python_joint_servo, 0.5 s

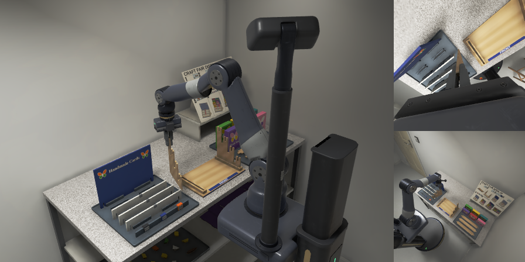R joints -5 38 74 1 69 28, 554 49 1034, -2 1 -100, -38 -92 0, 6. Torso joints 548. Base. Camera -537 931 1821, 64 -62 -46, -70 -71 -2
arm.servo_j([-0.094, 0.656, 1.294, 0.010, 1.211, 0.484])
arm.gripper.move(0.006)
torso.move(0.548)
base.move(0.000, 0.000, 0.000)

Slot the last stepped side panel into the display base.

arm.servo_j([0.005, 0.662, 1.367, 0.000, 1.142, 0.073])
arm.gripper.move(0.000)
base.move(0.000, 0.000, -0.001)
